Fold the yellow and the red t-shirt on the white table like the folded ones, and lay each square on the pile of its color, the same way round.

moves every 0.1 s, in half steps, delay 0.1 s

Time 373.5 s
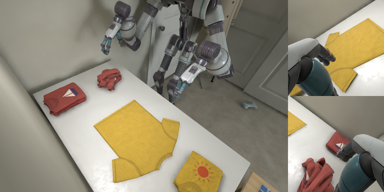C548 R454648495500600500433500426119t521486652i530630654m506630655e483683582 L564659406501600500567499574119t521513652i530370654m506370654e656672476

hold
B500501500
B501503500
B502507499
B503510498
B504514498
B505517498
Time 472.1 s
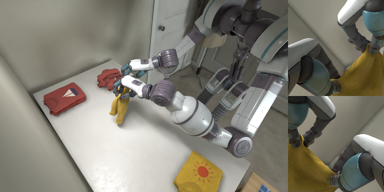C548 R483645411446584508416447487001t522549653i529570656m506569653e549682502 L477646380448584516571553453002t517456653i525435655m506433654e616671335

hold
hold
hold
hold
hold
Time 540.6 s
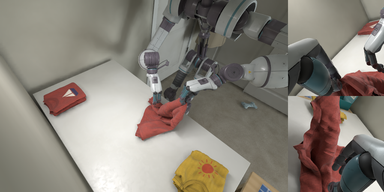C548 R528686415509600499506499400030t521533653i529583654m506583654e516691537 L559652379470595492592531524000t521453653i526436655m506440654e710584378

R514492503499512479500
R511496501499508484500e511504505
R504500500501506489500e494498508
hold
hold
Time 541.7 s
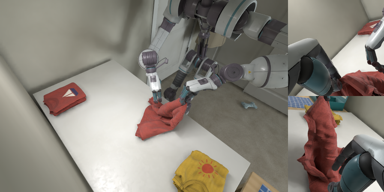C548 R532684415526597498496499400030t521533653i529583654m506583654e519693539 L559652379470595492592531524000t521453653i526436655m506439654e710584378

hold
R503500499
R505502498499500497500
R506506496500498496500
R512512493502498492500
R518516491502496487500e487496503
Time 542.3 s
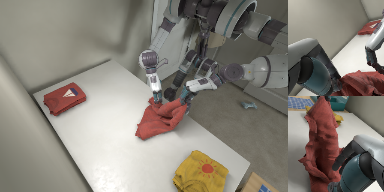C548 R533685415527596498496499400030t521533653i529583654m506583654e520693539 L559652379470595492592531524000t521453653i526436655m506439654e710584378

R521522490500496487500e472490511
R518522491500496487500e484494510
R517526493502496487500
R516528495501496489500
R518532495
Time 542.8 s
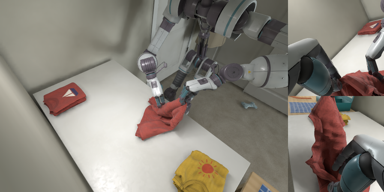C548 R539691412539592501501500400030t521533653i529583655m506583654e518693540 L559652379470595492592531524000t521453653i526436655m506439654e710584378

R518534495499500497500
R517536497
R514536498
R512528499
R507518499
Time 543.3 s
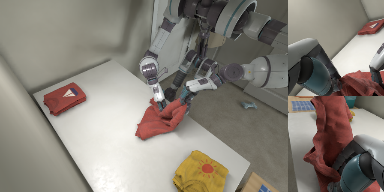C548 R543700412541591501501500400030t521533653i529583655m506583654e522695542 L559652379470595492592531524000t521453653i526436655m506439654e710584378

R503508499
hold
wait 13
R501502498t500502500i500498500m500499500
Rt500505500i500495500m500496500
R500502496t500505500
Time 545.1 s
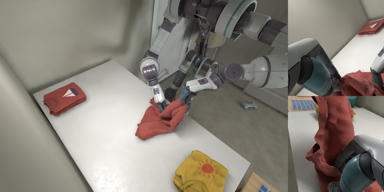C548 R544702411541591500501500400029t521533653i529583655m506583654e524695543 L559652379470595492592531524000t521453653i526436655m506439654e710584378

R500500496t500504500i500495500m500496500
R502500496t500504500i500495500m500496500
R502500496i500495500m500496500
R500502496t500504500i500495500m500496500
Rt500504500i500495500m500496500
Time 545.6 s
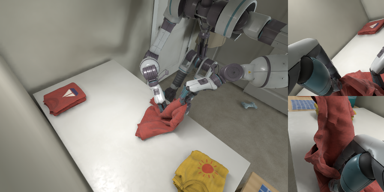C548 R544702410541591500501500400015t522540653i529574655m506576654e524695542 L559652379470595492592531524000t521453653i526436655m506439654e710584378

R501500498t500504500i500495500m500496500
R502500496t500504500i500494500m500496500
Rt500504500i500494500m500495500
R500502496t499504500i500494500m500495500
Rt499504500i500494499m500495500
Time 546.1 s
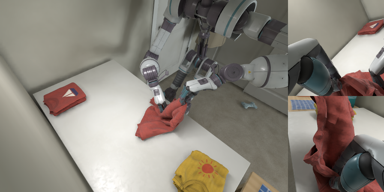C548 R544702409541591500501500400002t522546653i529567655m506570654e524695541 L559652379470595492592531524000t521453653i526436655m506439654e710584378

Rt500505500m500495500
Rt500507500m500495500
Rt501503499i500497499m500498500
Rt502514495i500489496m500496498
Rt503523491i499483493m501493496
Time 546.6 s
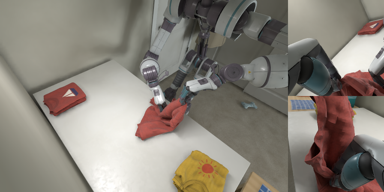C548 R544703409541591500501500400000t521546655i530565656m506564655e524695541 L559652379470595492592531524000t521453653i526436655m506439654e710584378

Rt504531488i499479491m501491495
hold
hold
hold
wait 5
R498490504
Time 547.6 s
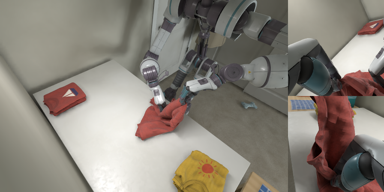C548 R544703409541591500501500400000t519548654i525565655m506562654e524695541 L559652379470595492592531524000t521453653i526436655m506439654e710584378

R495480506
R488466512499502502500
R484460514499504502500
R480456517497508505500
R480458517497512510500
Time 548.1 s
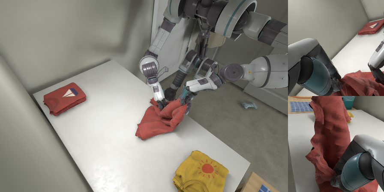C548 R542696411540592499500499400000t519548654i525565655m506562654e522694541 L559652379470595492592531524000t521453653i526436655m506439654e710584378

R480460519496514512500
R480462519496514512500
R478466518496514512500
R477470515496512512500
R480478513497510510500
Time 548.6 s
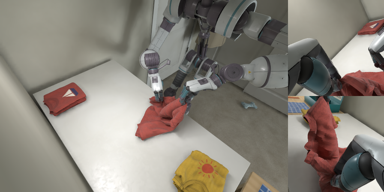C548 R536686416530595491487495401000t519548654i525565655m506562654e519694545 L559652379470595492592531524000t521453653i526436655m506439654e710584378

R487486509497508505500
R494494504498504504500
hold
hold
hold
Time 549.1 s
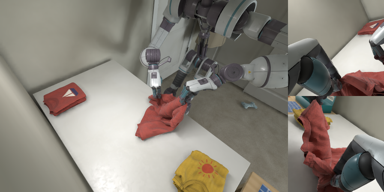C548 R532682418524596488482492402000t519548654i525565655m506562654e519694547 L559652379470595492592531524000t521453653i526436655m506439654e710584378

Ri503478491
hold
hold
hold
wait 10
R497498501 L497498501
